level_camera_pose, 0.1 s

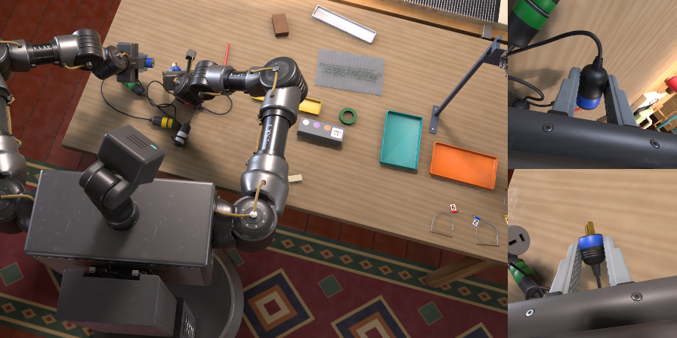R -166 1514 860, -28 69 66, 96 20 20, 27. L -264 1477 870, 31 81 50, 2 -53 85, 29. Base. Camera 1571, 5 94 34, 100 -5 0
R458879465472569566596520520027 L434869467531581550502447585029 B500500500

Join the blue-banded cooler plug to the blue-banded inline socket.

R462873462451571550587537533000 L439869469545568558509432573000
